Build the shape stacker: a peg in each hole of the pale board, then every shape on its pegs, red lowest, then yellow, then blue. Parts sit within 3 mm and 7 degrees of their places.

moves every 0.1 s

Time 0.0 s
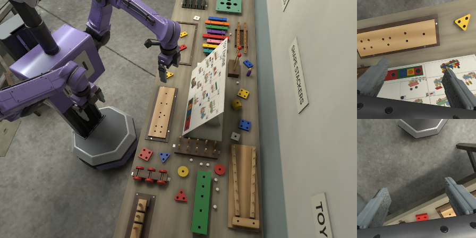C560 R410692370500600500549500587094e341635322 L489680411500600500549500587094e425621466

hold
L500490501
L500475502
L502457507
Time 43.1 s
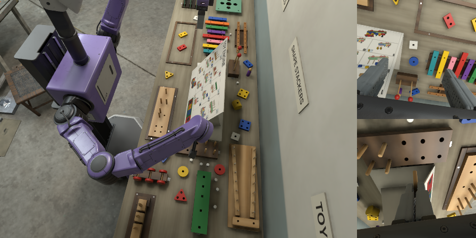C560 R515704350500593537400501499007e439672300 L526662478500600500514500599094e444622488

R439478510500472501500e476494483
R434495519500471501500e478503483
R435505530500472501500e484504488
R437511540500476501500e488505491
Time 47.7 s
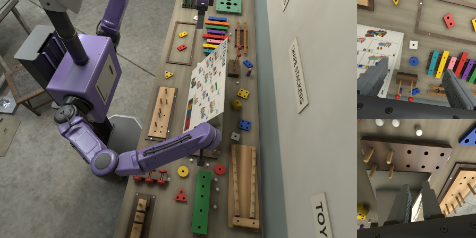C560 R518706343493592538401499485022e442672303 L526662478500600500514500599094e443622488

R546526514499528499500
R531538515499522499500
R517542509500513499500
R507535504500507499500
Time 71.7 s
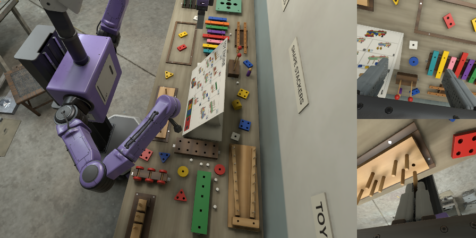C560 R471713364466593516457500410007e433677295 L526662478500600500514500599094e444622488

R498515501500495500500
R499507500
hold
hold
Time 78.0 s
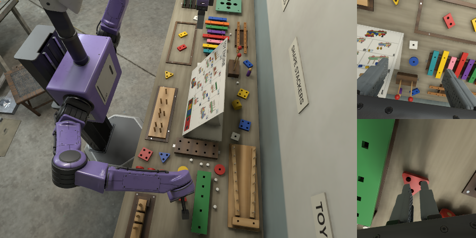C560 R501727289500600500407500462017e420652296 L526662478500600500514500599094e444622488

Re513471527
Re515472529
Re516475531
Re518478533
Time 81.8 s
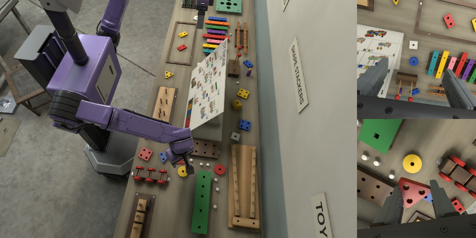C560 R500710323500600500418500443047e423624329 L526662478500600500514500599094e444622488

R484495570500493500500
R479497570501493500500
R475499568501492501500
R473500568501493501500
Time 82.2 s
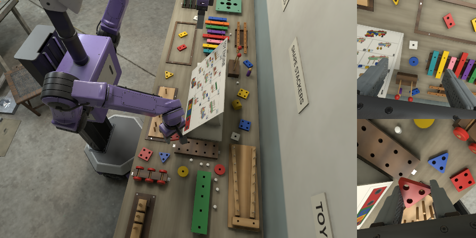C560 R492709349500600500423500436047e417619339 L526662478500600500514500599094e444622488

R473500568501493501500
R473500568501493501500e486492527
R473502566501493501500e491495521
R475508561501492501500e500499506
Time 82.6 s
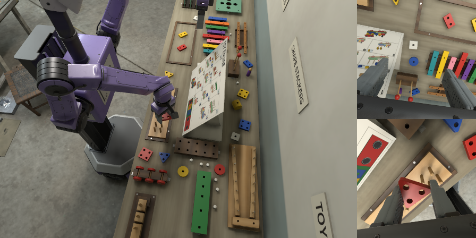C560 R483709370499600499429499430047e412616349 L526662478500600500514500599094e444622488

R479514553501491500500e511504492
R486519536501492500500e518507486
R493520520501493500500e519508486
R498514508e513506490
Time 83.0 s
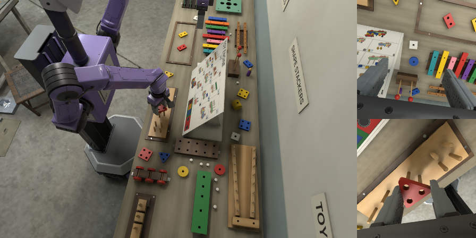C560 R477715385499600500437499422047e417617346 L526662478500600500514500599094e444622488

hold
R499501501
hold
hold
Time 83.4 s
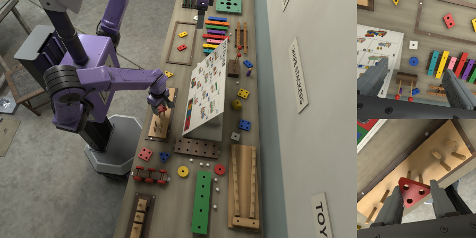C560 R477716386499600500438499422047e418618345 L526662478500600500514500599094e444622488

hold
R500502499
R499504499
R499506499
R499506500
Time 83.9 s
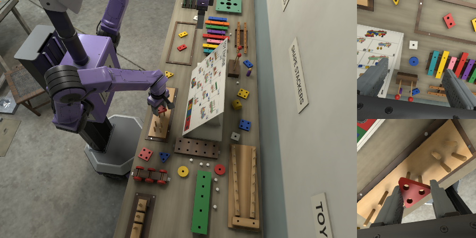C560 R477718386499600500438499422047e419618345 L526662478500600500514500599094e444622488

R500506500
R500506500
R500507500
R500507500
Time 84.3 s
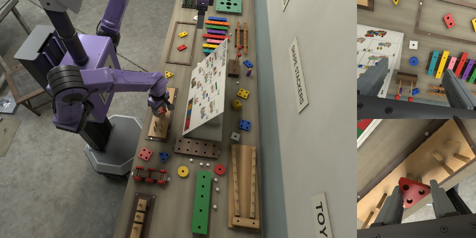C560 R477720386499600500437499422047e420619345 L526662478500600500514500599094e444622488

R500506500
R500506500
R500506500
R500507500
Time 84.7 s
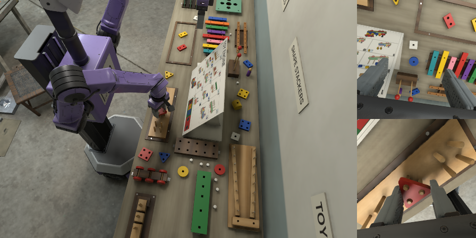C560 R477723386499600500438499422047e421619346 L526662478500600500514500599094e444622488

R500507500
R500507500
R500506500
R500506500
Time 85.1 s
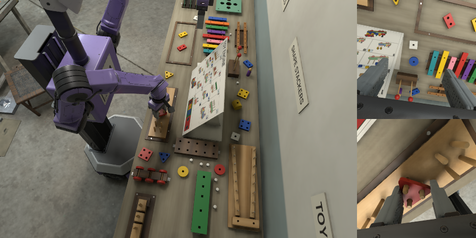C560 R477725386499600500437499422047e423620347 L526662478500600500514500599094e444622488

R499506500
R499507500
R500507500
R500507499
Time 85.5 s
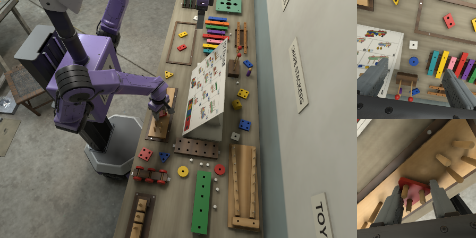C560 R477728386499600500438499422047e424620347 L526662478500600500514500599094e444622488

R500506499
R500505500
R500503500
hold
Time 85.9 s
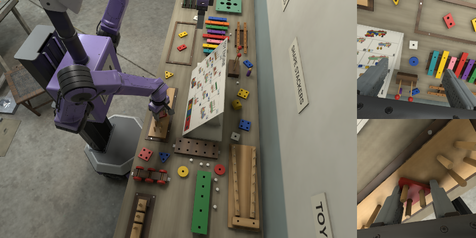C560 R477730386499600500437499422047e425621348 L526662478500600500514500599094e444622488

hold
R500500500500500500516
hold
hold
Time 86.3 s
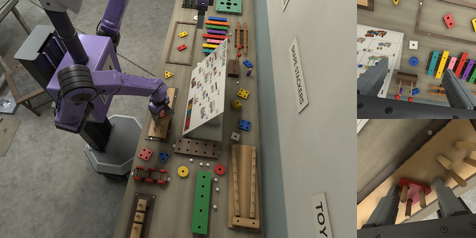C560 R477730386499600500437499422063e425621348 L526662478500600500514500599094e444622488

hold
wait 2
R500482499500499500500
R502464496
R508447487500498499500
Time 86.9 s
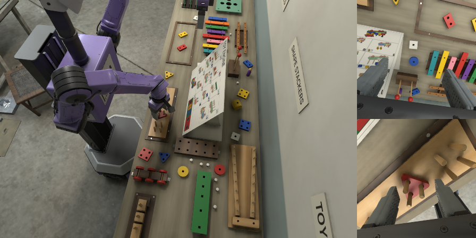C560 R477724385499600500438499421063e422620346 L526663478500600500514500599094e444622488

R514445476499498499500e483500463
R523451462498498498500e491507456
R530462450498499498500e497510460
R536475442498499497500
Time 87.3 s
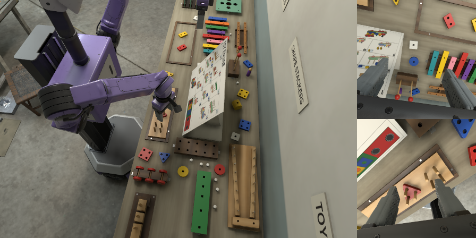C560 R486704370502600499440500420063e417621332 L526662478500600500514500599094e444622488

R538485440497499497500
R541493441497499497500
R544497441497499497500
R548498444497498497500
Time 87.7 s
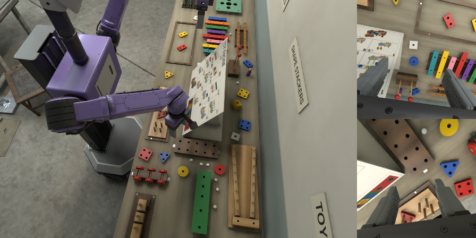C560 R502701349506600496441500419063e421625324 L526662478500600500514500599094e443622488

R551499447497498496500
R556498453497497496500
R560499458497497496500
R564503463497495496500
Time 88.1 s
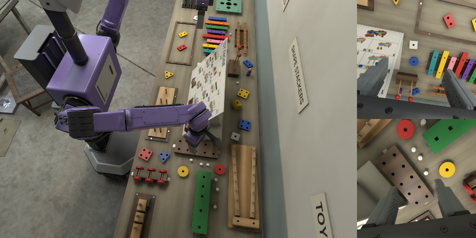C560 R522700332510599493444500417063e433634323 L526662478500600500514500599094e443622488

R564510467497495496500
R559524469498495496500
R550537473498495496500
R536549479498496497500
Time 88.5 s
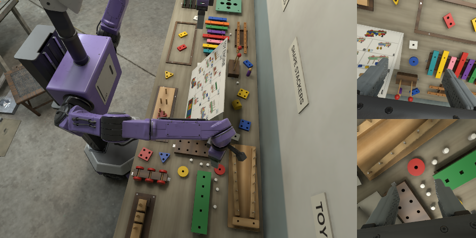C560 R543709321514599492450500414063e450650327 L526662478500600500514500599094e443622488

R523553486498497497500
R511547493
R505535497499499497500
R502520500
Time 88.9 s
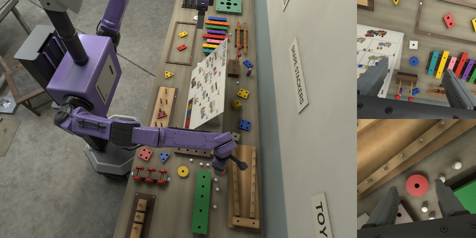C560 R547725318516598491451500413063e455660328 L526662478500600500514500599094e443622488

hold
hold
R500501500
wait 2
R499504501
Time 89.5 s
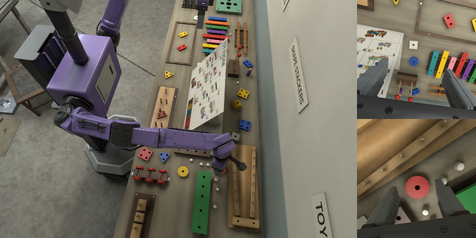C560 R547726318517598491451500413063e455660327 L526662478500600500514500599094e444622488

R499509501
R500515501
R500518500
R500517500
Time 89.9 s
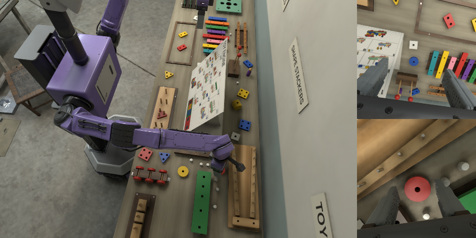C560 R547731318517598491451500413063e455662327 L526662478500600500514500599094e444622488

R500512500
R500506500
hold
hold
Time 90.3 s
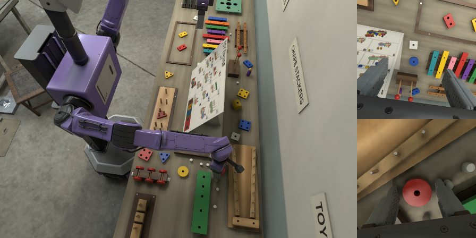C560 R547734318517598491451500413063e456663327 L526662478500600500514500599094e444622488

hold
R500500500500500500475
hold
hold
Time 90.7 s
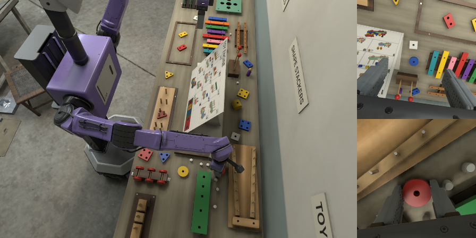C560 R547734318517598491451500413047e456663327 L526662478500600500514500599094e444622488

hold
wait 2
R497481502500501500500
R493461504
R483443511500502500500
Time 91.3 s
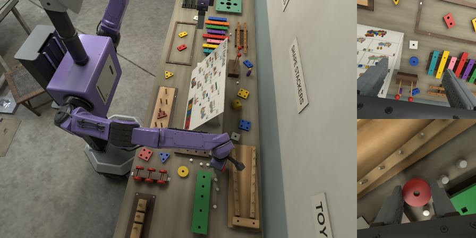C560 R546726319517598491451500413047e454659327 L526663478500600500514500599094e444622488

R472440518500502501500
R460445526500502501500
R452453531500502501500
R445463536
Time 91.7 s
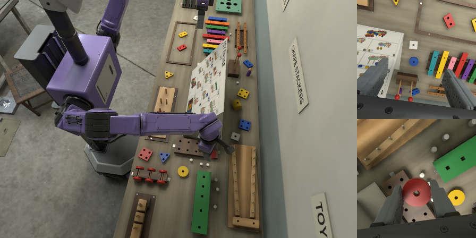C560 R531706329517598490448500414047e441640325 L526662478500600500514500599094e444622488

R442470540
R441478544
R442483547500501501500
R445488551
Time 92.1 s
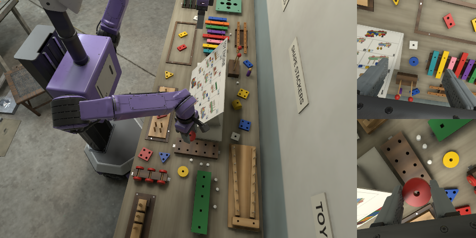C560 R512699343517598490448500415047e424626326 L526662478500600500514500599094e444622488

R449493556
R460499563501502502500
R471505568e497490527
R481508572500503501500e513499522
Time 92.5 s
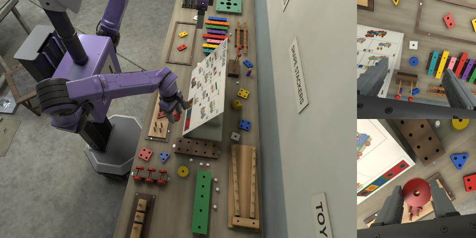C560 R496698368516598489446500416047e416619335 L526662478500600500514500599094e444622488

R485508575500503500500e519502525
R486507576501504500500
R484507576501504500500e517501541
R483510575501504500500e518504542
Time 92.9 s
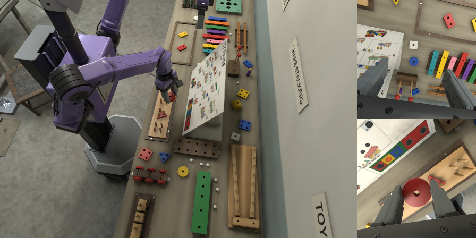C560 R490700395516598488442499419047e422619347 L526662478500600500514500599094e444622488

R483515573501504500500e516506544
R485525564501504500500
R487532552501503500500e516512538
R491534533e519514521
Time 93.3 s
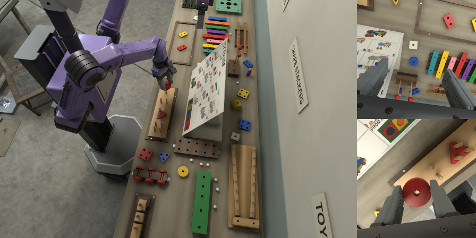C560 R485709417515598487438499422047e427622363 L526662478500600500514500599094e444622488

R495529518e517512509
R498519506e510507503
Re504502502
hold
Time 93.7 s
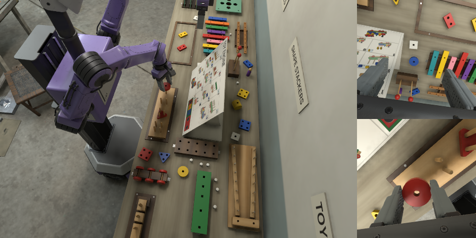C560 R484716420515598488438500422047e431625365 L526662478500600500514500599094e444622488

hold
hold
hold
R500502500
R500504500
